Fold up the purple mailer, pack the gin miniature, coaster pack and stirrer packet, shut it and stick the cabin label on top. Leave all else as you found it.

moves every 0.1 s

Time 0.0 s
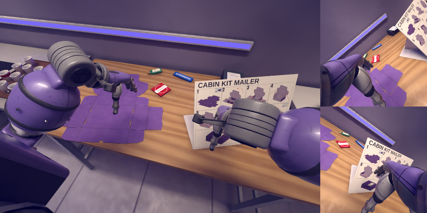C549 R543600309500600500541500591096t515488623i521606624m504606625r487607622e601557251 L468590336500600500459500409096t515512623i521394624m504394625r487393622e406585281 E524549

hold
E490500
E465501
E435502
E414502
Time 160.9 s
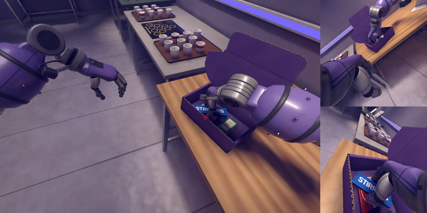C550 R548612342500600500513500599048t516515625i521578626m504578625r487578622e602565267 L455589339499600500404499471048t515485624i521422626m504422625r487421621e398562274 E500549

Rr501506500
Rt499498500
hold
hold
R500493500
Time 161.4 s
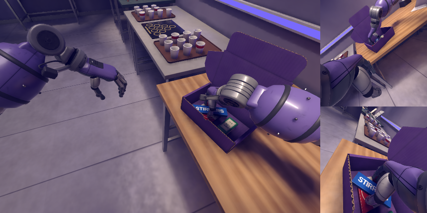C550 R548612342500600500513500599055t515511625i521582626m504582625r488582622e602565267 L455589339499600500404499471048t515485624i521422626m504422625r487421621e398562274 E500549

R500479500
R499464499
R497454497500499501500e505481507
R491455490500498504500
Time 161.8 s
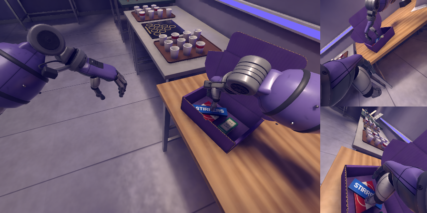C550 R548597341499600501512499599055t515511625i521582626m504582625r488582622e603560269 L455589339499600500404499471048t515485624i521422626m504422625r487421621e398562274 E500549

R481468478500496508500
R471484467500493512500
R464493460500491514500
R470498467500492512500
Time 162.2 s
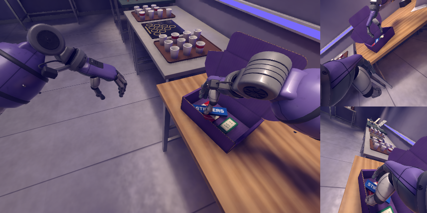C550 R535590328483599501502500600055t515511625i521582626m504582625r488582622e606558266 L455589339499600500404499471048t515485624i521422626m504422625r487421621e398562274 E500549

R483500483
hold
hold
hold
hold
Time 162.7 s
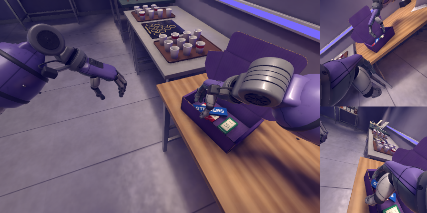C550 R532590325480598500500500600055t515511625i521582626m504582625r488582622e607559264 L455589339499600500404499471048t515485624i521422626m504422625r487421621e398562274 E500549

hold
B501502496
B502506489
B503511481
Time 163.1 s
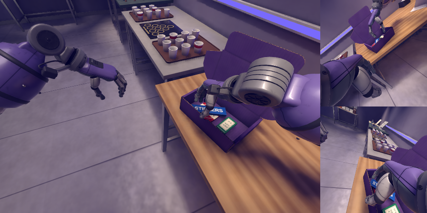C550 R532590325480598500500500600055t515511625i521582626m504582625r488582622e607559265 L455589339499600500404499471048t515485624i521422626m504422625r487421621e397562273 E500549

B504515473
B506519465
B508523457
B509526451
